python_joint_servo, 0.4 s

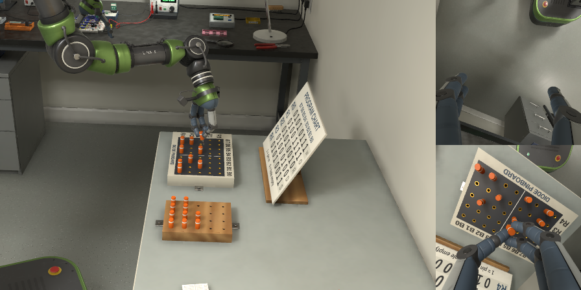R joints -4 12 77 -40 -84 -95, 551 -260 108, 0 -1 -100, -21 98 -1, 0, tips 0 -6 143, 12 13 147, -12 0 142. L joints 41 33 50 -27 -113 -45, 442 594 138, 0 0 -100, -100 0 0, 126, tips 0 75 145, 12 -74 147, -12 -74 147. Torso joints 845. Base. Camera -85 -1659 895, 39 79 -47, 91 -41 5
right.servo_j([-0.067, 0.206, 1.341, -0.700, -1.462, -1.662])
right.gripper.move(0.000)
right.move_thumb(0.000, -0.006, 0.143)
right.move_index(0.012, 0.013, 0.147)
right.move_middle(-0.012, 0.000, 0.142)
left.servo_j([0.713, 0.569, 0.880, -0.473, -1.971, -0.782])
left.gripper.move(0.126)
left.move_thumb(0.000, 0.075, 0.145)
left.move_index(0.012, -0.074, 0.147)
left.move_middle(-0.012, -0.074, 0.147)
torso.move(0.845)
base.move(0.000, 0.000, 0.000)

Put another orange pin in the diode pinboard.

right.servo_j([-0.184, 0.325, 1.105, -0.703, -1.447, -1.497])
right.move_thumb(0.000, 0.010, 0.135)
right.move_index(0.012, -0.012, 0.135)
right.move_middle(-0.012, -0.007, 0.138)
left.servo_j([0.713, 0.566, 0.887, -0.474, -1.974, -0.784])
